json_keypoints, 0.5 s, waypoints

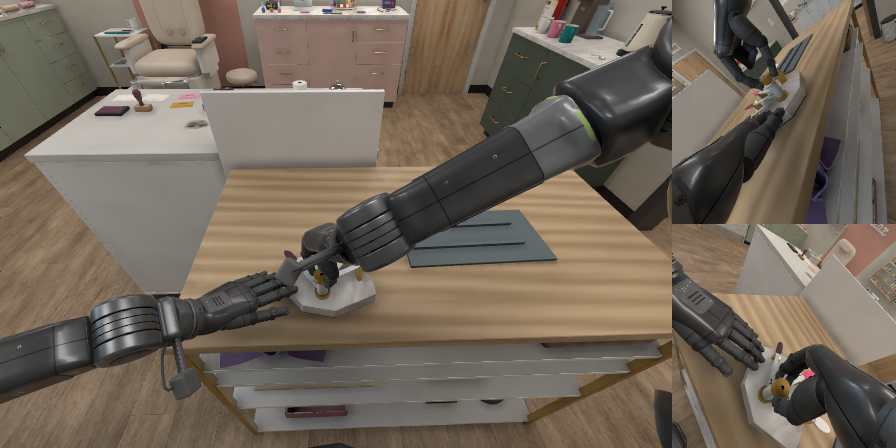R 401 -28 90, -1 0 -100, 91 41 0, 21, tips 14 29 124, 25 66 125, 5 64 125, -10 43 56, -22 41 51. L 367 107 -3, 12 -15 -98, -58 79 -20, 30, tips 56 -104 75, 27 -144 97, 4 -153 102, -17 -145 97, -40 -122 87. Camera 96 -11 519, 71 -10 -70, -13 -99 1
{"right": {"points": [401.5, -28.2, 210.4, 382.2, -36.3, 90.5, 419.3, -19.6, 90.3], "thumb": [14.2, 29.3, 123.8], "index": [24.7, 65.6, 125.0], "middle": [5.4, 64.5, 125.0], "ring": [-10.4, 42.5, 56.1], "little": [-21.7, 41.0, 51.1]}, "left": {"points": [351.7, 125.3, 114.5, 352.2, 126.7, -8.1, 381.1, 87.4, 1.7], "thumb": [55.7, -103.6, 74.8], "index": [26.8, -143.7, 96.8], "middle": [4.3, -153.2, 102.0], "ring": [-17.5, -144.9, 97.3], "little": [-39.7, -122.0, 86.6]}}

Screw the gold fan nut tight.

{"right": {"points": [401.4, -25.8, 210.4, 390.7, -18.0, 90.5, 411.2, -34.2, 90.4], "thumb": [17.5, 45.5, 118.8], "index": [21.8, 55.6, 122.0], "middle": [5.6, 58.2, 122.5], "ring": [-9.8, 41.6, 57.1], "little": [-21.2, 41.0, 51.0]}, "left": {"points": [353.6, 124.3, 107.6, 354.2, 124.2, -13.7, 374.9, 95.9, -8.4], "thumb": [55.7, -104.1, 75.0], "index": [26.7, -143.5, 97.2], "middle": [5.2, -134.2, 118.6], "ring": [-17.5, -145.0, 97.8], "little": [-40.5, -123.4, 84.4]}}
